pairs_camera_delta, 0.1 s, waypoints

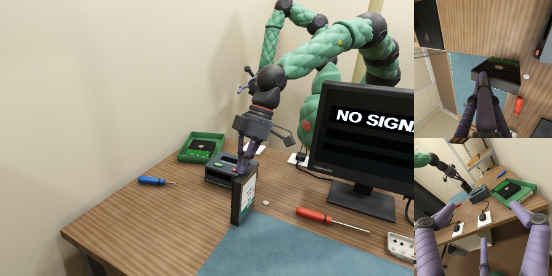R 202 -206 1224, -44 56 -70, -89 -18 41, 102. L 90 83 688, -30 95 12, 0 -12 99, 2. Camera 541, -1 -90 -44

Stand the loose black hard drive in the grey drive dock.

R: position x=+0 y=+0 z=+0 rotation rx=+0.0 ry=+0.0 rz=+0.0 | L: position x=+1 y=-8 z=-2 rotation rx=+0.2 ry=+0.2 rz=-0.2 grip=+40
